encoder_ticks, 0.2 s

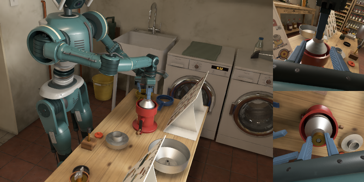R joints 82 -5 -97 65 -94 81 45, 467 95 209, 0 0 -100, 44 -90 0, 31. L joints -1 51 -27 101 -35 36 -106, 428 168 200, 47 -88 -10, -88 -47 0, 60. Torso joints 493. Base. Camera 840 -1184 914, -29 84 -46, 93 36 7
2985,1987,944,2790,976,2968,2562,31,2042,2631,1738,3195,1649,2460,842,60,493,0,0,2048

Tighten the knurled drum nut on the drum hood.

2980,1985,946,2788,970,2974,2870,21,2043,2631,1737,3195,1649,2460,842,60,493,0,0,2048
